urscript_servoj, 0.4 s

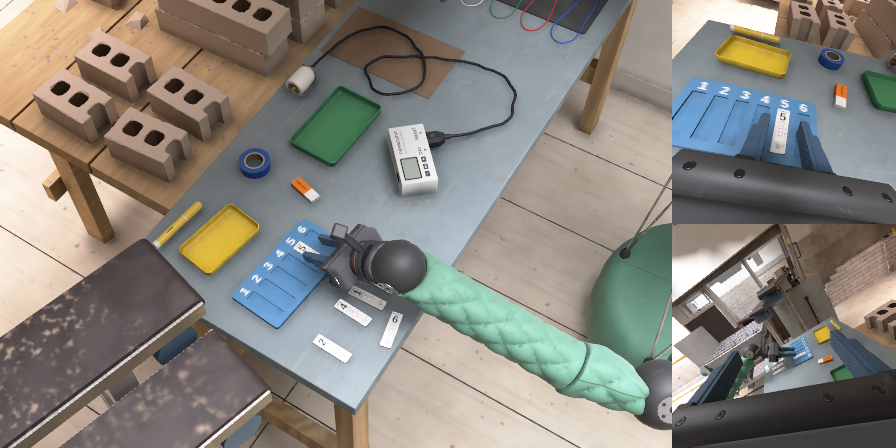R joints -7 82 20 133 62 -21 -133, 671 -387 317, 86 51 -7, 47 -83 -30, 110. L joints 53 14 -42 82 -120 58 -16, 976 -100 48, 45 -71 -54, -84 -54 0, 35. Torso joints 549. Camera 1200 737 1424, -17 -53 -83, -94 34 -3
servoj([-0.1296, 1.4294, 0.3485, 2.3201, 1.0811, -0.3689, -2.3229]) # right
rq_move(0) # right
servoj([0.9303, 0.2370, -0.7342, 1.4316, -2.0954, 1.0187, -0.2866]) # left
rq_move(174) # left
set_torso([0.549])

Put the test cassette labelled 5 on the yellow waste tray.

servoj([0.9246, 0.2196, -0.7486, 1.3979, -2.1060, 0.9913, -0.3066]) # left
rq_move(192) # left
